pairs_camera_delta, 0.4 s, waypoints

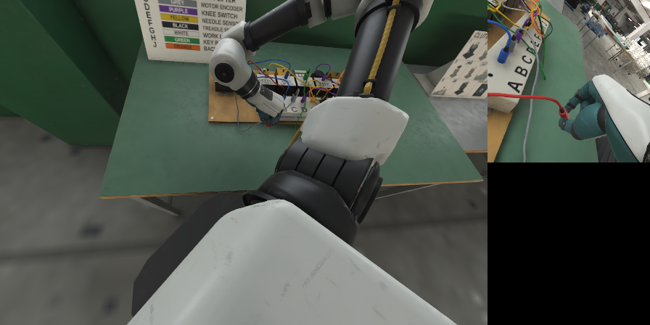R 82 -136 533, 7 47 88, 99 9 -13, 2, tips 15 35 125, 15 60 126, 7 45 63, -10 43 57, -22 42 52. Base. Head -50 60. Camera 524, 12 -40 -91

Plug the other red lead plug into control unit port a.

position x=+18 y=-51 z=-8 rotation rx=+24.5 ry=+11.2 rz=+11.0 grip=-2 thumb thumb_x=+1 thumb_y=+8 thumb_z=-2 index index_x=+1 index_y=-8 index_z=-2 middle middle_x=+0 middle_y=+0 middle_z=-1 ring ring_x=+0 ring_y=+0 ring_z=+0 little little_x=+1 little_y=+0 little_z=-1 | head pan=+0.0 tilt=-0.1
